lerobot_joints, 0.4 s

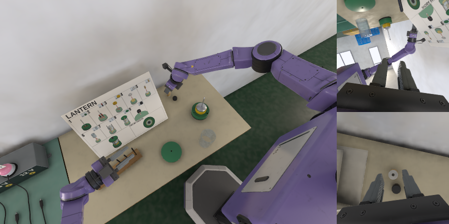R joints 83 20 69 61 67 57 22, 672 -121 74, 35 8 -93, 21 -98 0, 44. L joints 78 75 74 87 152 86 13, 469 273 223, 3 -99 -15, 91 -4 42, 27. Torso joints 827. Base. Camera 249 238 814, 37 -30 -88, -67 -74 -3
{"right_j1.pos": 83.2, "right_j2.pos": 19.9, "right_j3.pos": 69.1, "right_j4.pos": 61.4, "right_j5.pos": 67.0, "right_j6.pos": 57.0, "right_j7.pos": 21.6, "right_grip.pos": 46, "left_j1.pos": 78.0, "left_j2.pos": 74.9, "left_j3.pos": 73.7, "left_j4.pos": 87.3, "left_j5.pos": 152.0, "left_j6.pos": 86.1, "left_j7.pos": 13.0, "left_grip.pos": 28, "t1.pos": 827.3, "forward.pos": 0.0, "left.pos": 0.0, "turn_left.pos": 0.0}

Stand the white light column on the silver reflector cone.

{"right_j1.pos": 79.1, "right_j2.pos": 17.6, "right_j3.pos": 69.1, "right_j4.pos": 56.5, "right_j5.pos": 67.1, "right_j6.pos": 53.8, "right_j7.pos": 21.4, "right_grip.pos": 46, "left_j1.pos": 78.1, "left_j2.pos": 74.9, "left_j3.pos": 73.7, "left_j4.pos": 87.4, "left_j5.pos": 152.0, "left_j6.pos": 86.0, "left_j7.pos": 13.0, "left_grip.pos": 28, "t1.pos": 827.4, "forward.pos": 0.0, "left.pos": 0.0, "turn_left.pos": 0.0}
